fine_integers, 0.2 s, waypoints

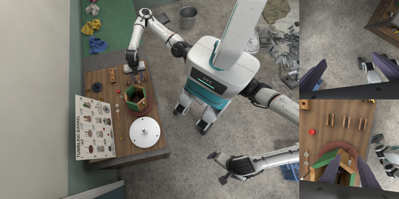R 293 -415 212, 1 -1 -100, -79 62 -1, 46. L 428 311 241, 0 0 -100, 0 -100 0, 128. Base. Camera 618 92 1163, -25 -32 -91, -65 76 -10
29294,-41468,21227,-13704,28183,-162,4615,42815,31103,24055,-31407,-6,-10,12800,0,0,0

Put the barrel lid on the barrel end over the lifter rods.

31719,-39027,23729,-13656,28262,-49,4615,42830,31104,24044,-31415,-8,-7,12800,0,5,1
